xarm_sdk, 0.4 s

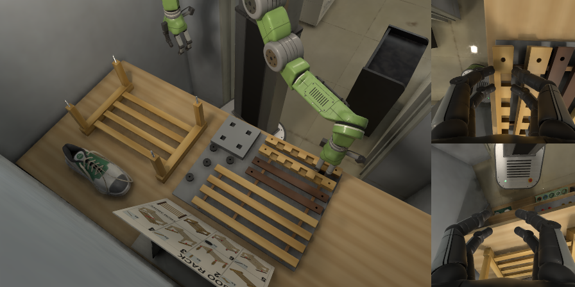R 221 -155 145, 0 0 -100, 0 100 0, 42, tips 18 -29 147, 18 29 147, -18 29 147, -18 -28 147. L 139 558 41, -1 0 -100, 96 28 -1, 26, tips 18 21 146, 18 -21 146, -18 -21 146, -18 22 146. Base. Camera 696 690 1024, -29 -40 -87, -76 65 -4
right.set_servo_cartesian([220.9, -155.0, 145.2, 180.0, 0.2, 180.0])
right.set_gripper_position(283)
right.move_thumb(18.4, -29.1, 147.0)
right.move_index(18.4, 28.8, 146.6)
right.move_middle(-18.4, 28.8, 146.8)
right.move_ring(-18.4, -28.5, 146.7)
left.set_servo_cartesian([139.3, 558.2, 40.9, -179.6, 0.1, 106.3])
left.set_gripper_position(175)
left.move_thumb(18.4, 20.6, 145.9)
left.move_index(18.4, -21.4, 145.9)
left.move_middle(-18.4, -20.6, 145.7)
left.move_ring(-18.4, 21.5, 145.6)
base.move(0.0, 0.0, 0.0)

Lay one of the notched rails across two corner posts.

right.set_servo_cartesian([220.9, -154.8, 145.2, 180.0, 0.1, 180.0])
right.set_gripper_position(282)
right.move_index(18.4, 29.6, 146.6)
right.move_middle(-18.4, 28.6, 146.9)
right.move_ring(-18.4, -28.1, 146.8)
left.set_servo_cartesian([141.0, 558.4, 89.6, -179.6, 0.1, 106.3])
left.set_gripper_position(74)
left.move_thumb(18.4, 3.5, 138.9)
left.move_index(18.4, 4.1, 135.4)
left.move_middle(-18.4, 2.4, 135.7)
left.move_ring(-18.4, -1.9, 136.1)
base.move(0.0, -0.1, 0.0)
